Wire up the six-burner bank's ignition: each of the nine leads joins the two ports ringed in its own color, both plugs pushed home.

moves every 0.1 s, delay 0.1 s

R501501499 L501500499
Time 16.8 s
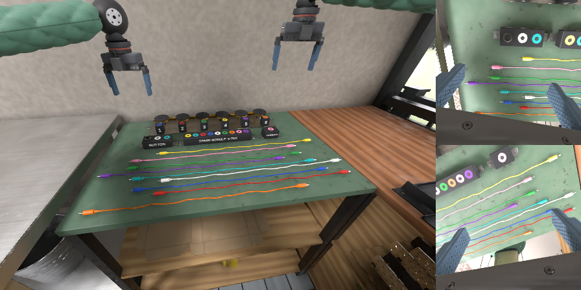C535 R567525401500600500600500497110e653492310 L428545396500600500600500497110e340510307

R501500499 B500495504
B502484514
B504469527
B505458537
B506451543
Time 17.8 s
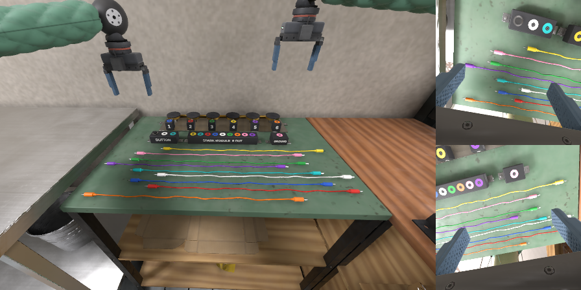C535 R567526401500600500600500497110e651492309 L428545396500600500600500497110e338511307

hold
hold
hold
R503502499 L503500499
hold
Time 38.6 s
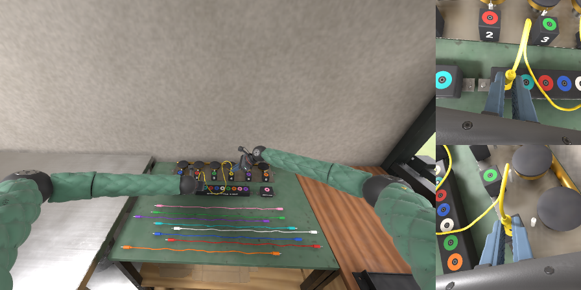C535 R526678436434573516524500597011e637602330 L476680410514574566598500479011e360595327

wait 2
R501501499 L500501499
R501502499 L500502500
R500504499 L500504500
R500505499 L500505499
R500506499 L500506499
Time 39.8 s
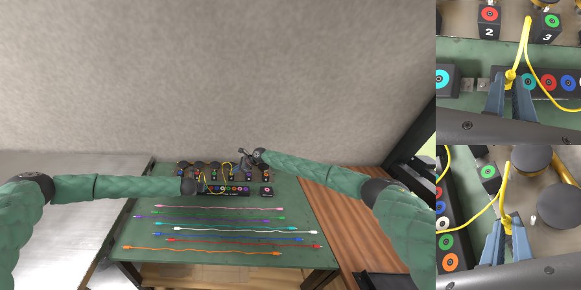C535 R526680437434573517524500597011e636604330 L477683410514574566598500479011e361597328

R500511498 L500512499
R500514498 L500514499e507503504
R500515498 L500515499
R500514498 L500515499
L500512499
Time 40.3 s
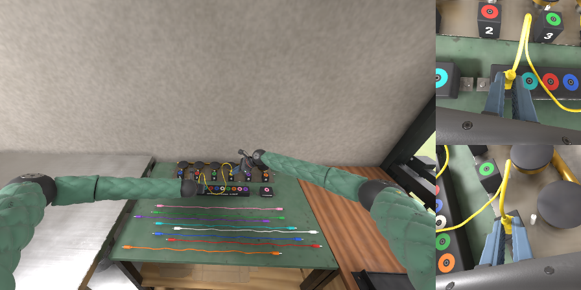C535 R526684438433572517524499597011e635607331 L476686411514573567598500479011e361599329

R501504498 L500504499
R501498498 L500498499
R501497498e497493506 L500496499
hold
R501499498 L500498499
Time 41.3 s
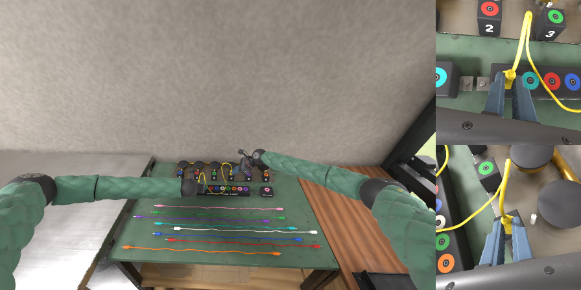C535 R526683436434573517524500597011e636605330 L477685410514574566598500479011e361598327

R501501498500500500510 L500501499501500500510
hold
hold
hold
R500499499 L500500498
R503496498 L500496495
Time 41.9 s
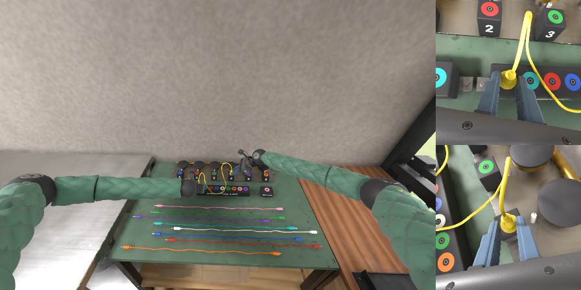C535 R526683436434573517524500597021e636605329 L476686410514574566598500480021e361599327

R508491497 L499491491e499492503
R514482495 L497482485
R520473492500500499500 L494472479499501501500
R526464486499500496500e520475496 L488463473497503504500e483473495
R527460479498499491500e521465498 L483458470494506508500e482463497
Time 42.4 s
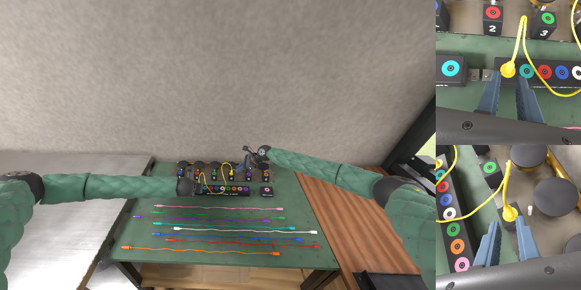C535 R534673433435574516524500597021e642600326 L474675402514575565598501478021e356594325

R523465474498498484500e515458504 L478463472490511513500e485455500
R519474470497497478500e507456509 L472471475485516519500
R515482468496497475500e499459513 L469480479483518522500
R513488467495497474500e494464514 L468486482483517522500
R511492465496497474500e489471515 L467491483483517522500
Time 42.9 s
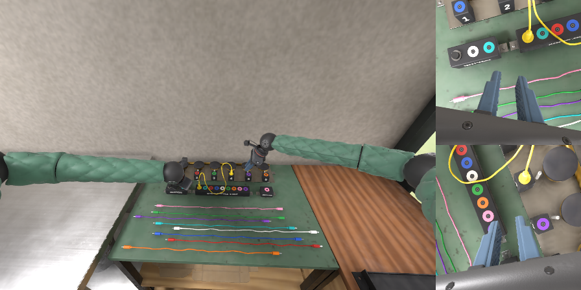C535 R545658419465593511520496598021e653577327 L460659389502590544585522452021e347571324

R510495463496497475500e487474515 L466493484483517522500
R509498461496498475500e483477517 L465496484483517522500
R508499461496498474500e479481519 L465498484483518522500
R507501462496497474500e473484522 L466500486484517522500
R507504462495497474500e470486523 L466503487484517522500
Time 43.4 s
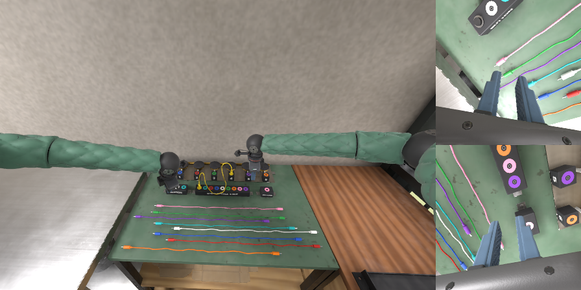C535 R550656399511599504513495599021e648563333 L442656381474595519552530420021e348556326

R507506462495497474500 L466505488483518523500
R506508463496498474500 L466507488483517523500
R505510463496498474500 L468509488484517523500
R505514464496497475500 L469513488484517522500
R505524462496497476500 L468524487485516521500e522502519
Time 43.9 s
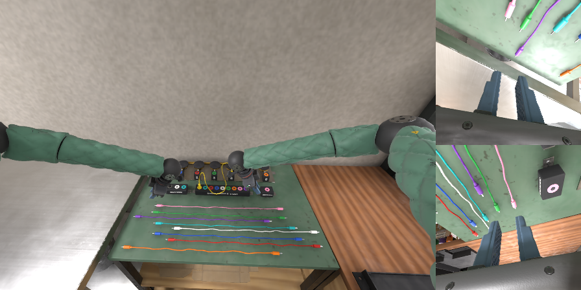C535 R554659379555583499507497600021e633558343 L423659374441581506512516402021e354551331

R505535462497498479500 L468534488487514518500
R504542471498499487500e471528511 L476541491492509511500
R503546481e481529505 L485545494497504505500e507533505
R502539491 L494538497e502537499
R502530495500500500500 L498530498500500500500e502529499
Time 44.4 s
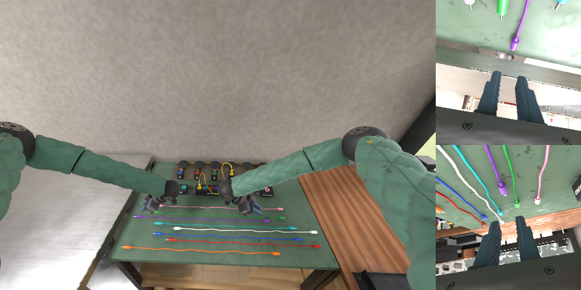C535 R556679365574567497504500600021e618570350 L410680370426567505493500400021e361559336

R501520498 L500520499
R500513498 L501512499
R500507499 L501507499
R501504500 L501504499
R501502500 L501502499
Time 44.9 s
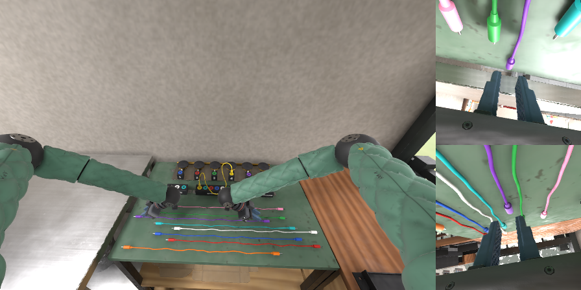C535 R556688364574567497504500600021e615576350 L410688370426567505493500400021e361568336

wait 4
R501501499
hold
L502499499
hold
L501500499
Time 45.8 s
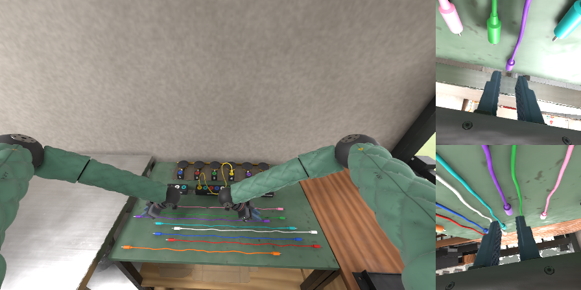C535 R556688364574567497504500600021e615577350 L410688370426567505493500400021e361569336

hold
R502501499
R504501499 L498501499
R508503498 L495502499500499500500
R514505498 L489504499500498500500
R518508498 L485507499500497500500
R519513498 L483512499500497500500e493513492
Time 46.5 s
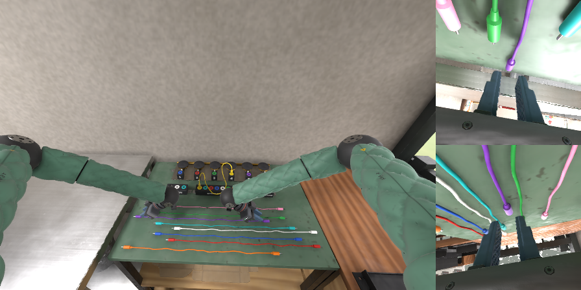C535 R559689364574567498503500600021e618577349 L408689370426567504494500400021e360569335

R518516498 L485515500e492518490
R511514498 L489513499500499501500e497517494
R506510499 L495510499e502509500
R503507499 L498507499501500500500
R502504499 L500503500
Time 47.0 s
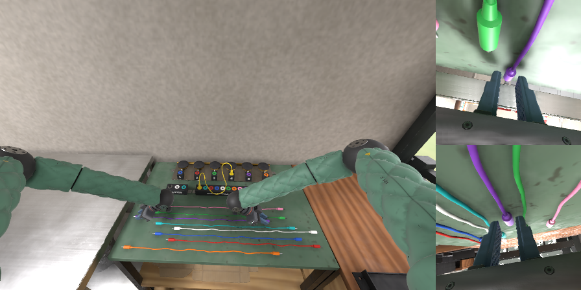C535 R566696364574567497504500600021e621580347 L400696370425567501498500400021e356575330

L501501499
hold
hold
R501501499
R501501499500500500479 L501500499500500500479
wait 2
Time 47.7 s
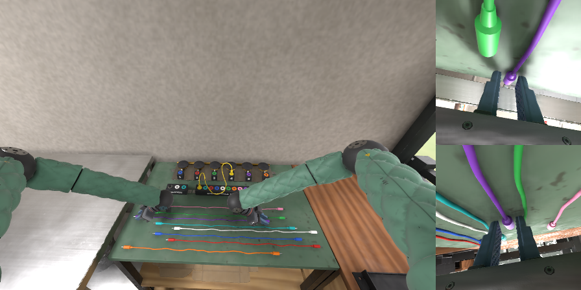C535 R566697364574567497504500600021e621580347 L400697370426567502498500400021e356576330

hold
hold
hold
R501499499 L501499499
R500494499 L501494498
R499487498 L504486497
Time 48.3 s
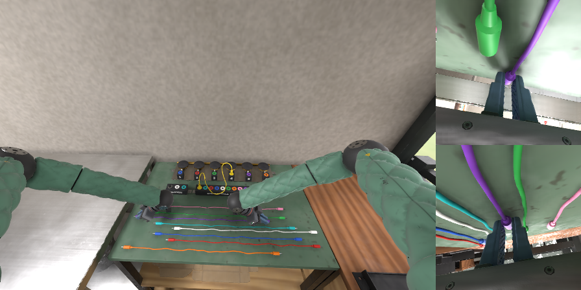C535 R566696364574567497504500600011e621580347 L400696370426567502498500400011e356576330

R497477496 L512475496
R495469494e502480503 L522468493
R497471493500500502500 L538471491501499499500
R501476493501500504500 L554476491502497497500e525498521
R507484494501501507500 L562483492504495494500e528503522
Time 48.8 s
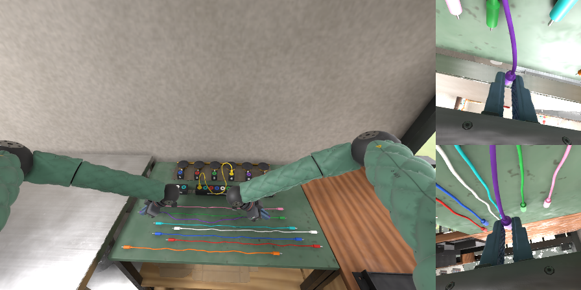C535 R565682362573569498503500600011e625572347 L414682367427568502499502400011e356571332

R511488496501502510500 L565487494507493491500e525508518
R513491496502502514500 L564491494510490488500e522512514
R514491497503502517500 L565491495512488486500e521511513
R514492498503502519500 L564492494512487484500e520512511
R515492499503502520500 L566493496513487483500
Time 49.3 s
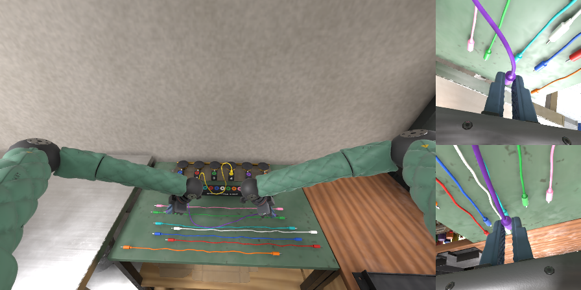C535 R570676360554584499507497600011e642565336 L448676364442581503518517403011e368575340

R516493500503502520500 L565494498513487483500
R517492502503502520500 L567494500513487483500e524517511
R517492504503502520500 L567494502513487483500e528516512
R516492506503502520500 L565494503514487483500e529517511
R516491508503502520500 L565495506514487482500e530518510
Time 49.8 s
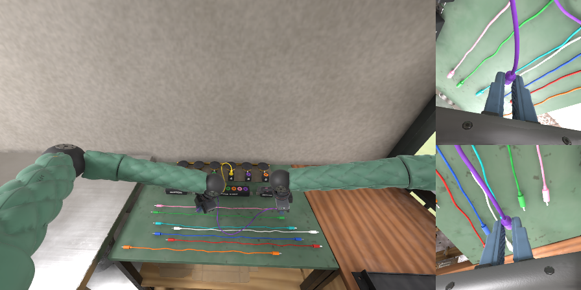C535 R578671362519598502512495599011e668562313 L484672365468594514549529417011e380584346

R515490510503502520500 L565494509514487482500e533520509
R514489515503502519500 L563494514513487483500e534519509
R514488520503502519500 L561494519513487483500e535519508
R512485530503502520500 L557494527514487483500e535519506
R510483539503502520500 L553493535514487483500e533517505
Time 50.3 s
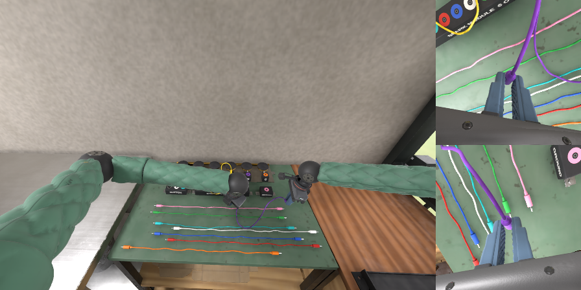C535 R587665371481598507518496598011e683561291 L520668373493594532576526441011e397595352

R505482549503502519500 L545494541514487483500e528515503
R500483557503502519500 L535495544514487483500e522515501
R494486560503502518500 L524496542514488484500e515515498
R489490562503502517500 L516498537513488485500e511517496
R482493560503502515500 L509498531511490487500e508514496
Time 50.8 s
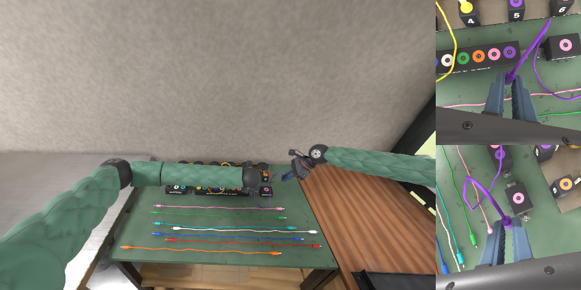C535 R587656401448584513522499598011e681565292 L541665394509583555594511467011e410604352

R476497558502502512500 L505500526509492490500e507513496
R468500553502501508500 L502501521507495493500e506508498
R460502546501501505500 L500503515505497496500
R450507534e458516545 L498506510
R443514521e459514540 L499509506
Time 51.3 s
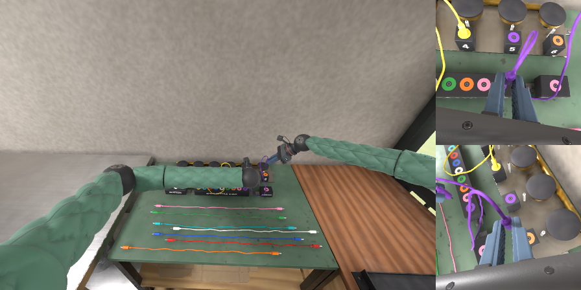C535 R572655431434573516525500597011e666575312 L544665406514574566598501479011e412609349

R451525509e464519531 L499515502
R464536502e468524524 L499521499
R479537499e475525515 L500523498500500499500
R491533498e481523509 L500522499
R497523498e486518506 L499517499
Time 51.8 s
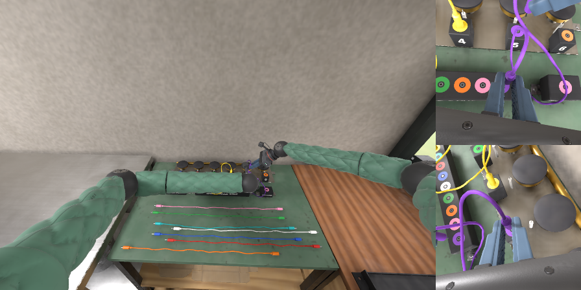C535 R553671435434574517525500597011e652583324 L544675407514574566598500479011e414613347

R499516498e488514506 L499512499
R498509498 L498508499
R498505498 L498505499
hold
L499501499
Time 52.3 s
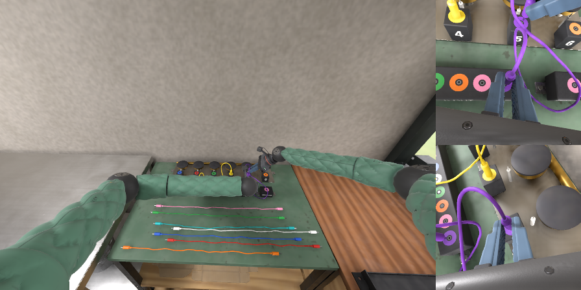C535 R553678435434574517525500597011e649588325 L544680408514574566598500479011e414616346

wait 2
R499500499
hold
R499500499
hold
R498500499 L498500498
R497499499
L498501499
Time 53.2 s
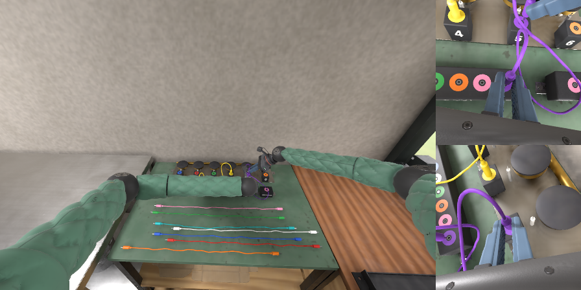C535 R553678435434574517525500597011e649588325 L544680408514574566598500479011e414616346

hold
hold
hold
R499502499 L499501499
R499503499 L499502499
R499504499 L499504499
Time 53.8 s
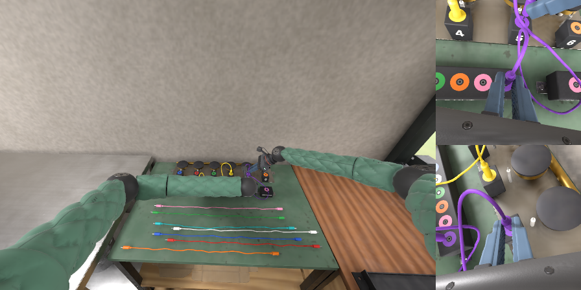C535 R552678435434574517525500597011e649588325 L543681408514574566598500479011e414617346

R499505499 L499505499
R499506499 L499506499
R499506499 L499506499
hold
hold
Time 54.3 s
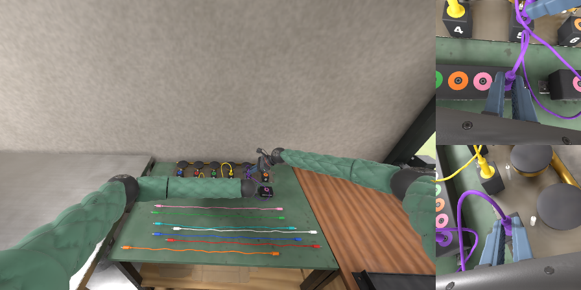C535 R552681435434574517525500597011e648590325 L543683408514574566598500479011e414618345

hold
R499507499 L499506499
R499511499 L499511499
R499512499 L499513499
R499515499 L499514499e507502501
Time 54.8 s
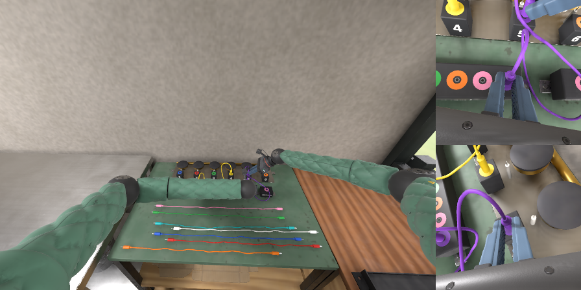C535 R552682436434573517525500597011e648592326 L544685408514573567598500479011e415619345

R499513499500500499500 L499511499
R499510499 L499510499
R499504498e494498506 L499504499
R499498498 L499498499
R499497498 L499496499
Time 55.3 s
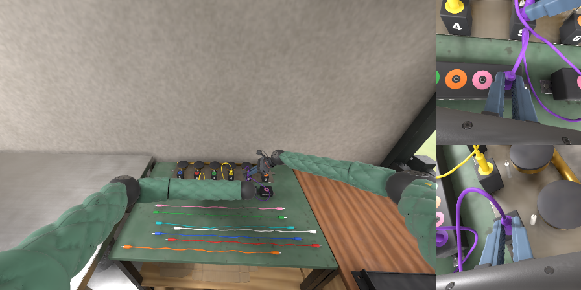C535 R553683437434573517525500597011e647593327 L544686410515572567598500479011e416619347

hold
R499499498 L499498499501500500500
R500501498 L499500499
hold
L499501499
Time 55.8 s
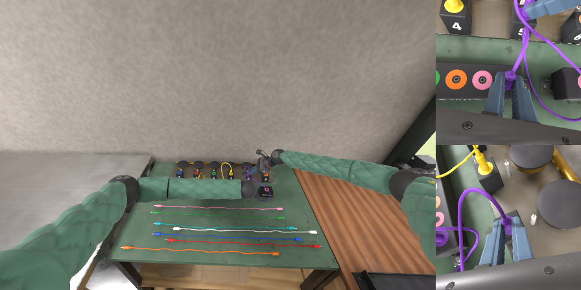C535 R552683435434573517525500597011e648591325 L543685408514574566598500479011e415619345

hold
hold
R499501499500500499510 L499501499500500500510
hold
hold
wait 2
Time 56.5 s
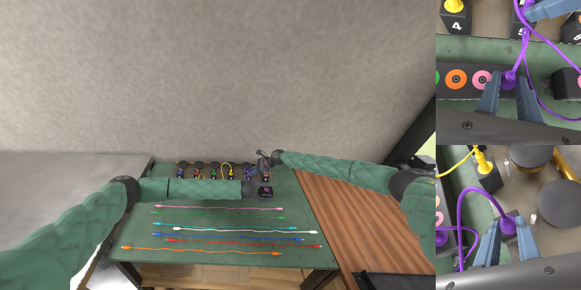C535 R552683435435574517525499597021e647591326 L543686408514574566598500479021e415619345

R499500498
R501498498 L498497497
R505494497 L498493493
R510486496 L496486488
R516477493 L494477482e493491503
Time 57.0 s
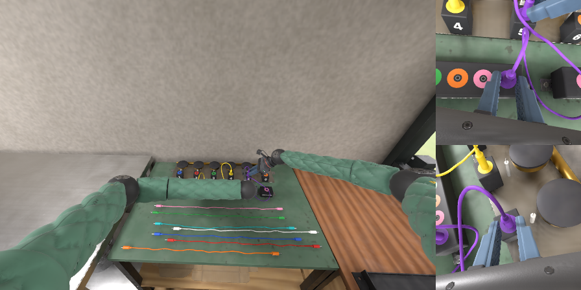C535 R553682435435574517525499597021e649591325 L543684407514574566598500479021e414618345

R521467490e514483493 L488467477e486485505
R525460486499499499500e519477490 L480460473499501501500e478480504
R523462481499499494500e517471492 L467461474496505506500e470473504
R519467476498498486500 L455464479491510512500e463462505
R513476475497497480500 L450475485487513517500e466456506
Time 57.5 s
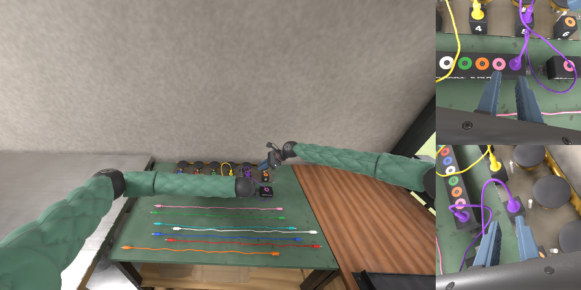C535 R565665429437576516524499597021e660577317 L534666395513576564597503476021e401609346

R510484476497497477500 L448483490484516520500e472453507
R508492477496497475500 L449490492483517522500e478457506
R507495477496497474500 L451494494484517522500e484464504
R506496476496497474500 L451495494483517522500e486466503
R506498476496497475500 L450497495483517522500e491470503
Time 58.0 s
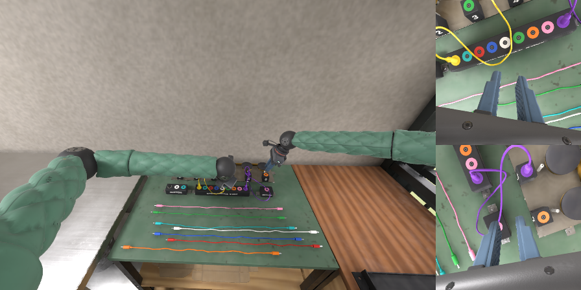C535 R572656416474596509518495598021e661554321 L507657389497592539579526445021e386587348

R504499476497496474500 L449498495483517522500e494473503
R503500476497496474500 L449500496483517522500e496475503
R502501477496497474500 L450502497483517522500
R503503477496497474500e464494528 L450503498483517522500
R502505477497497474500e468508525 L450505497483518522500
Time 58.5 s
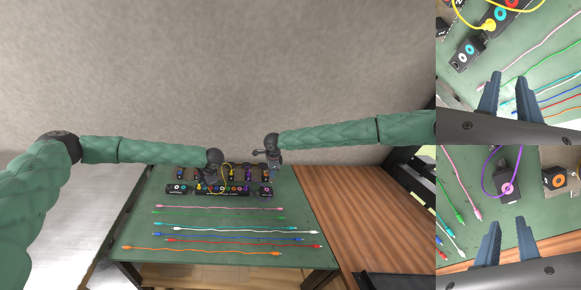C535 R575656404520598503510495599021e650541331 L481656387467593515544529415021e380572349

R502507477497497475500e470516523 L452506498484517522500
R502509476496497474500e469521523 L450508498484517523500
R502512475497497474500e465522524 L449512498484517522500e511482507
R501520475498498479500 L448519498486515518500e511479507
R502529475498499485500 L448528498490510513500e501493501
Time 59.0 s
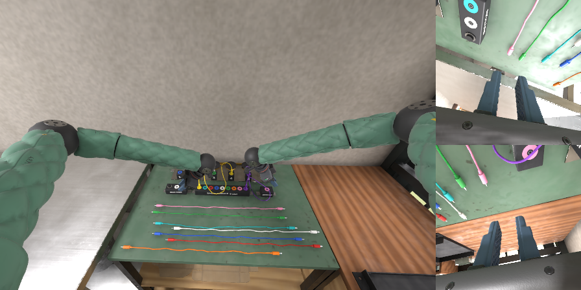C535 R577660391563577500502498600021e636547341 L454660386435576505504510401021e381563350

R502537479498499491500 L456537498495506508500e496512497
R500542485 L469543498e498522497
R501540491 L483541498e501531497
R501534496 L492533499500500500500
R501524498 L498523500
